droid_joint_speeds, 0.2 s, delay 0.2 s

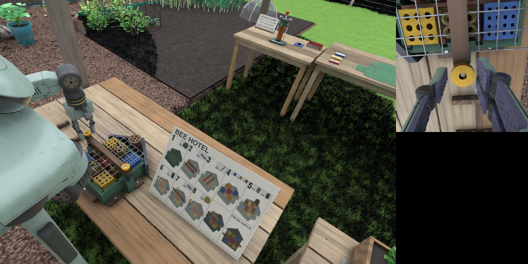R joints -119 107 59 137 56 97 75, 421 189 163, 0 0 -100, -98 18 0, 38. Torso joints 607. Base. Camera 80 -493 821, 65 34 -68, 54 -83 10

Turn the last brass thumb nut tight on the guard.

[0.01, -0.04, -0.02, 0.01, 0.01, 0.03, -2.07, 0.69, 0.002, 0.000, 0.000, 0.00]
